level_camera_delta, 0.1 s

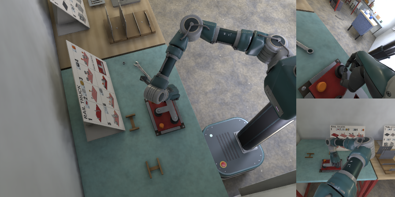R 97 1192 559, 0 100 -1, 78 1 62, 7, tips 17 31 106, 18 63 108, 6 43 74, -10 40 66, -21 39 60. Base. Camera 1245, 0 91 42, 100 0 0

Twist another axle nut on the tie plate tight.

R500500500501501501499t500501501i500498500m500500499r500500500l500500500
